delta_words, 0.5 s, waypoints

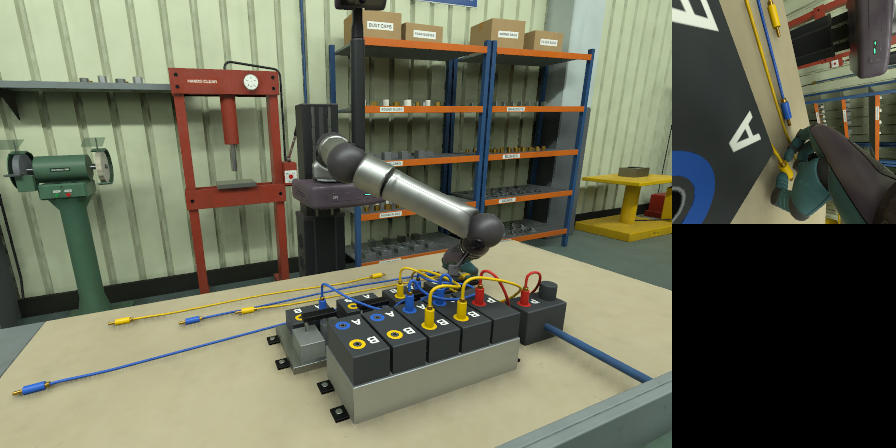R 340 392 891, 46 83 32, -56 -1 83, 7, tips 17 31 106, 18 63 108, 7 43 74, -10 40 66, -22 39 60. Base. Camera 1212, -1 25 97, 100 3 0

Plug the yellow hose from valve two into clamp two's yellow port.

R down 1 tipaway 0 close 7t501508497i501491497m500500499r500500500l500499499 B500500500
